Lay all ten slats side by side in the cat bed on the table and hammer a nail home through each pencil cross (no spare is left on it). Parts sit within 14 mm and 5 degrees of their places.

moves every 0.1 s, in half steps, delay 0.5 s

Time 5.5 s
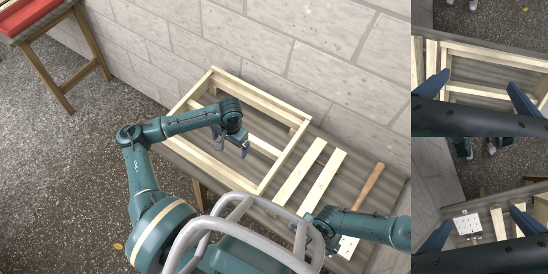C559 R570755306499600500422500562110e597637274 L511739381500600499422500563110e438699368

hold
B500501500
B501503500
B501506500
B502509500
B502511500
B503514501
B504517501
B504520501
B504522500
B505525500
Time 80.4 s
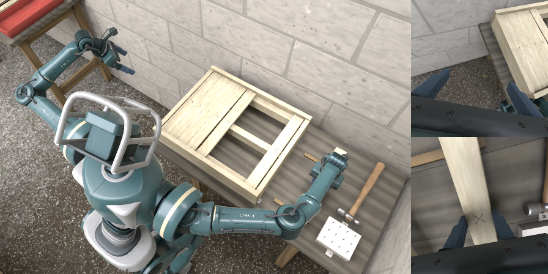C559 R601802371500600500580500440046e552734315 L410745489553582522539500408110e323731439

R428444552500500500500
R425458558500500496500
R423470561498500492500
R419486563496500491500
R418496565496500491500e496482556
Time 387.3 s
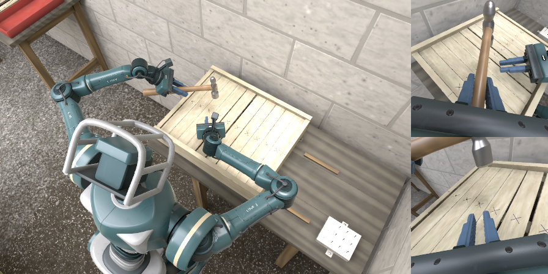C559 R493777438496548587600500505016e551741341 L469760456570572498497501400021e358731439

L512468500500500477500
L519444500501500479500
L540386499499500471500
L549366497499500471500
L491526499502500520500e518492509
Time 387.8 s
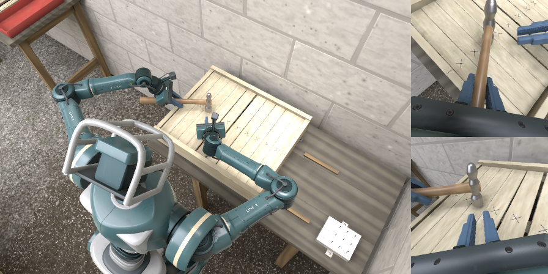C559 R493777438496548587600500505016e551741341 L463775456563578498497499400021e356733438

L425704501501500571500e526512511
L435666503499500551500
L491512499500500496500
L515448498501500472500
L514460499501500472500
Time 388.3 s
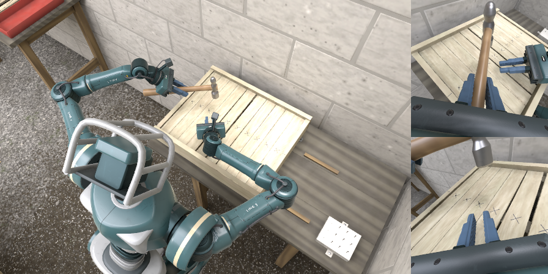C559 R493777438496548587600500505016e551741341 L469760456570572498497501400021e358730439

L512468500500500477500
L519446500500500477500
L542388497499500471500
L548366499501500472500
L491524499501500522500e520490510
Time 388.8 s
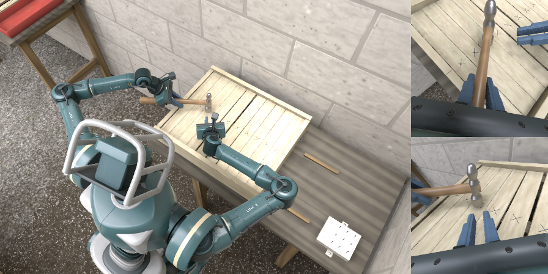C559 R493777438496548587600500505016e551741341 L463775456563578498497500400021e356733438

L423704503501500571500e522514511
L433672502499500548500e502520501
L489516498500500488500e479508488
L518444497500500469500
L521444501501500472500
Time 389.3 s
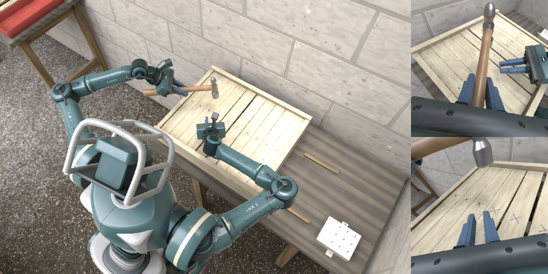C559 R493777438496548587600500505016e551741341 L469760456571571499497501400021e358730439

L511458516500500481500
L502464532500500484500
L498478546
L499490548
L500496531
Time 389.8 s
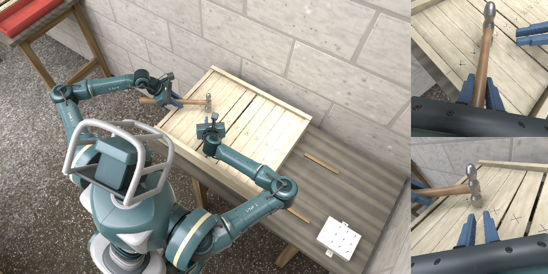C559 R493777438496548587600500505016e551741341 L464774456565576498497500400021e355733438

L500496512
hold
hold
R531498477497506501500
R560496452497512501500
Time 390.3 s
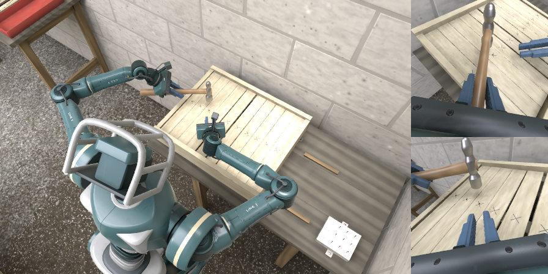C559 R493777438496548587600500505016e551741341 L464769466570572498497500400020e356733438

R579496436496516502500e536488426
R583496433496518502500e536482417
R586496431495518501500 L500498500
R584496432495518501500
R585496430496518502500e518488405
R585496430496518502500e514484401
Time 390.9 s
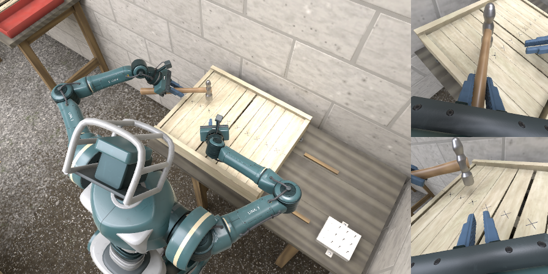C559 R501777432500550587600501500016e557740331 L464769466570572498497500400020e356733438

R586496431495518501500e507486399
R585498430495518501500e500490400 L500498500499500497500
R584496432496518502500e493490404
R584496432496518502500e487490406
R584494432495518501500
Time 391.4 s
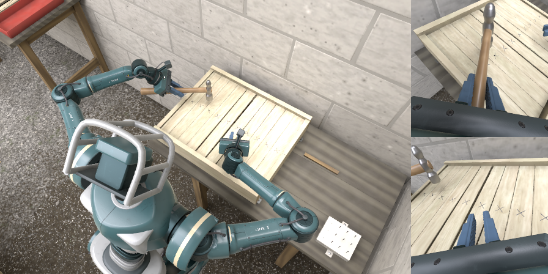C559 R523776413513553584599502483016e563736306 L464769466570572498497500400020e357733438

R585496430495518501500
R584500427495518501500
R581504425496518502500
R577508420496518502500
R571514417495518501500
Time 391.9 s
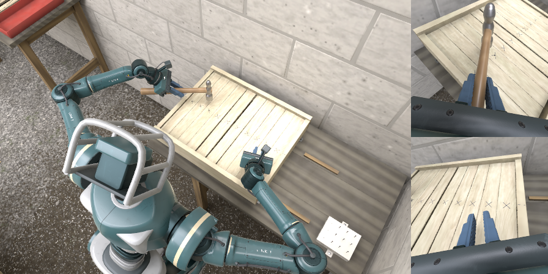C559 R546775395526557578594503467016e560734280 L464769466570572498497500400020e357733438

R566520414493518503500
R561526411495518504500
R557530410496518502500e450502444
R555532409495518501500e451502449
R553532408495518501500e455500454
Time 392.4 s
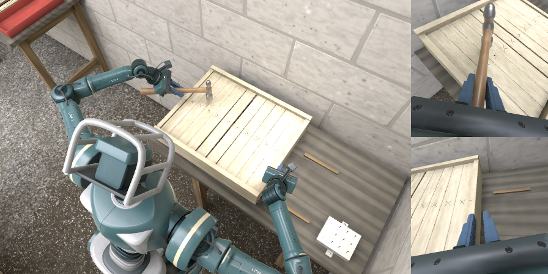C559 R567776374537561571588503452016e550734259 L464769466570572498497500400020e357733438

R553532408495518501500e456496457
R551534409496518502500e461496464
R552534407496518502500e464496471
R551534409495518501500e470494477
R551534412495518501500e475494483
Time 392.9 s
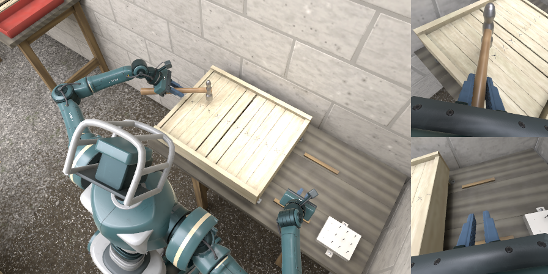C559 R582783350546565561579502438016e537734244 L464769466570572498497500400020e357734439

R545540422496516502500e484498488
R537544436496514502500
R520550463
R508552484
R502534497
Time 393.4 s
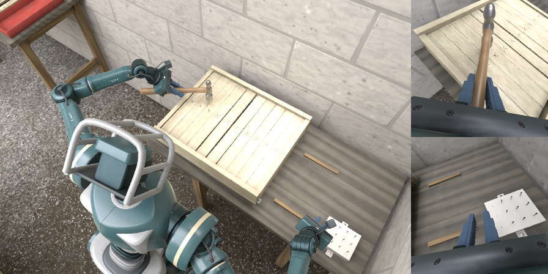C559 R596792326554568550568500426016e528733237 L464769466570572498497500400020e357733438

hold
hold
hold
R507512504
R513524510
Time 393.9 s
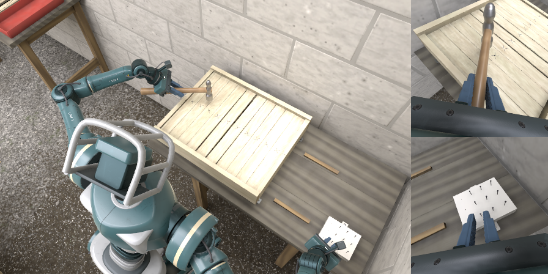C559 R602804315556570544562500421016e529734237 L464769466570572498497500400020e357733438

R511524509
R505518503
hold
hold
hold
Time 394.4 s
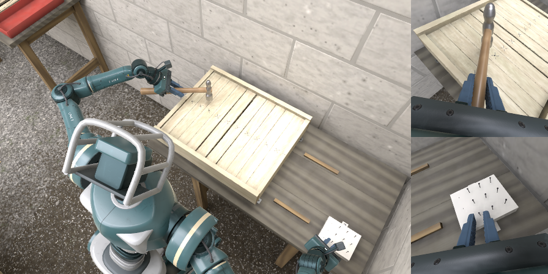C559 R604807316557570544562500421016e531735239 L464769466570572498497500400020e357733438

R498500499500500500497
R500500500500500500496
R500500500500500500497
hold
R500500500500500500497
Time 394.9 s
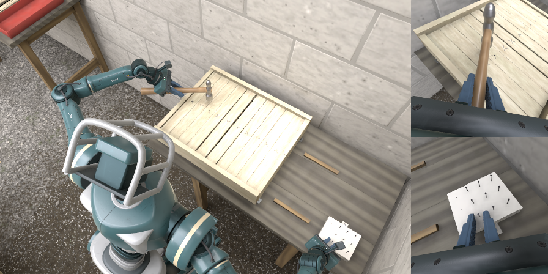C559 R604809316557570544562500421016e532736240 L464769466570572498497500400020e357733438

hold
hold
R500500500501500498497
L504496498
L523490486
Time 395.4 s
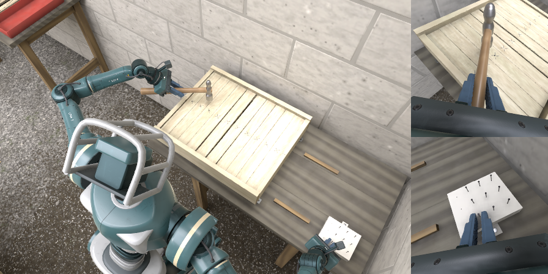C559 R604809316557570544562500421004e532736240 L464769466570572498497500400020e357733438

R498500499501500503508 L543484475
L554482469
R500498500500500500500 L552482473
R500488500 L533486480
R500474500
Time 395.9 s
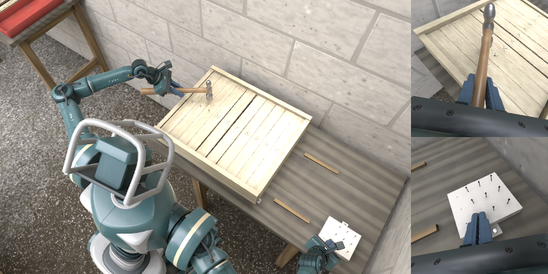C559 R604809316557569544562499421002e532736240 L466769465570572498497500400020e358733439

R496452502 L500496500499500497500
R491438511
R477436538501492498500
R458442568503484499500
R447452587503482499500
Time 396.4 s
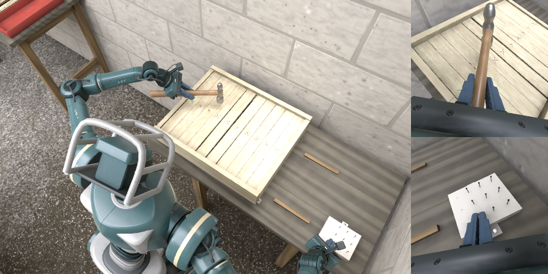C559 R604807316557569544562500421003e531735239 L476766459570572498497500400020e365732442

R444460592505482499500
R443462594505482499500
R443462594504480498500
R441462593504480498500
R441462593504482500500
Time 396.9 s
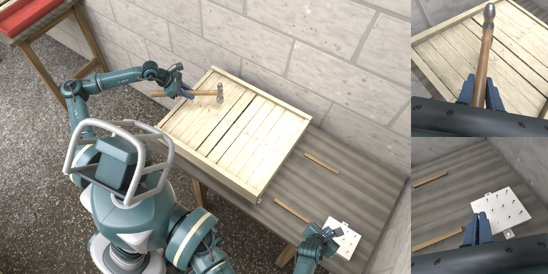C559 R597792329553569550568501427003e531733239 L476766460569572498497500400020e365732442

R442462591504482500500
R439462592505480499500
R438468591504480498500
R435474592504482498500
R431480591505482499500
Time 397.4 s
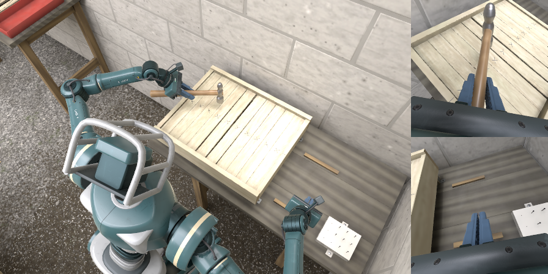C559 R581782354544566561580502439003e541734248 L476766460569572498497500400020e365732442

R428486587504480500500e542494582 Le498502496
R425492585503480499500e539494589
R423498584504482498500e533494592 L498498499e501494498
R419504584505482499500
R420502582505480499500
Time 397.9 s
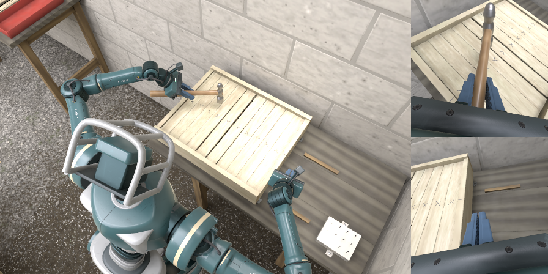C559 R565774378534563570589503454003e554734265 L476766460569572498497500400020e365732442

R421504580503480499500
R421502580503482499500e506504602
R420502582504482500500e498502604
R421502580505482499500e491504600
R421504580504480498500e485504598
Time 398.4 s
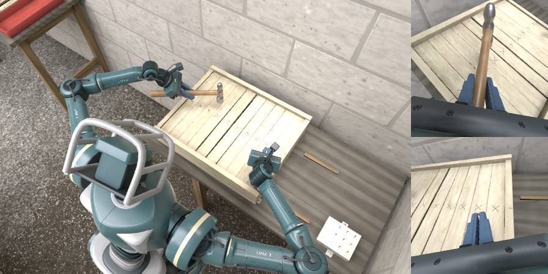C559 R544774401522560577596503471003e562734290 L476766460569572498497500400020e365731442

R418504581504480498500e480506595
R420502582505482499500e471512594
R422502579505482499500e469508586
R428504573504482500500 Le502498501
R437512562503484499500
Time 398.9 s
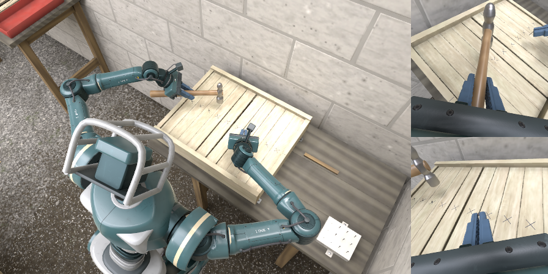C559 R523775423509557581599503487003e561735317 L476766460569572498497500400020e365731442

R459518541503490499500
R480530518
R497524505
hold
hold
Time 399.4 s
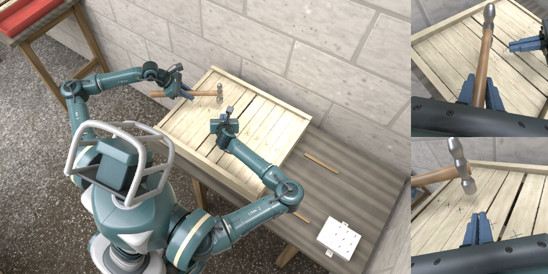C559 R504776444496555584600502504003e553737340 L476766460569572498497500400020e365732442

hold
R499506497
R500512496
R499512497
R500510500
R500510500
